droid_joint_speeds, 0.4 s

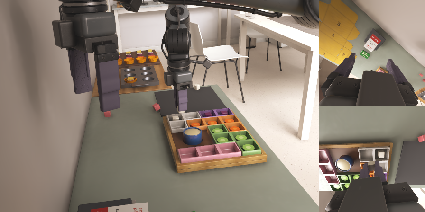R joints -24 38 -54 101 -2 -57 71, 77 -186 96, 0 0 -100, -12 -99 0, 20. L joints -1 13 -24 114 25 -108 13, 394 187 337, 5 4 -100, 22 -98 -3, 94. Torso joints 753. Base. Camera 462 658 517, -32 -86 -41, -93 37 -7

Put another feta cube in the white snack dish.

[0.07, -0.23, 0.06, -0.27, 0.04, 0.06, 0.15, 0.80, 0.00, 0.00, 0.00, 0.00, 0.00, 0.00, 0.00, 0.00, 0.000, 0.000, 0.000, 0.000]
